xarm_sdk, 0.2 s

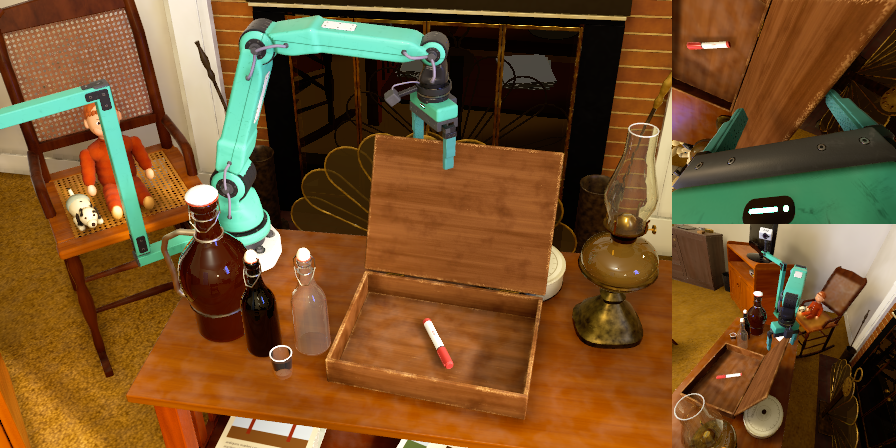R 297 334 319, 0 0 -100, -100 9 0, 110. Camera 1433 -479 1129, -73 37 -58, 49 87 -6
arm.set_servo_cartesian([296.6, 334.0, 318.9, -179.9, 0.1, -95.0])
arm.set_gripper_position(847)

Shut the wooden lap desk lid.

arm.set_servo_cartesian([316.9, 307.3, 323.9, -179.9, 0.1, -88.5])
arm.set_gripper_position(850)
